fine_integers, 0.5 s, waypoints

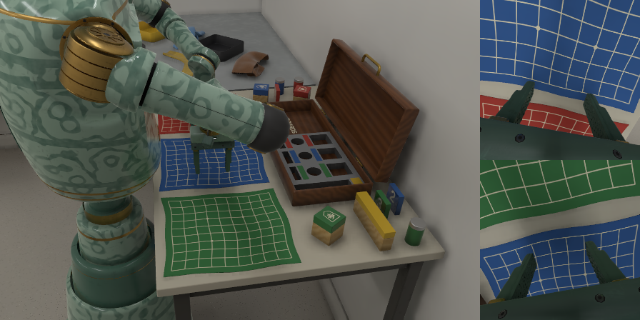R 284 -1 853, -1 0 -100, -100 9 1, 70. L 308 222 853, 0 0 -100, -100 9 0, 70. Base. Camera 103 -958 1537, 21 80 -56, 97 -25 1
28359,-69,85331,21118,-23097,-90,7005,30767,22231,85308,-21200,23172,59,7007,0,0,0

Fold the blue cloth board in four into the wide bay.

28831,20,81280,21118,-23128,-107,7005,30969,22309,81457,-21175,23189,5,7007,0,0,0
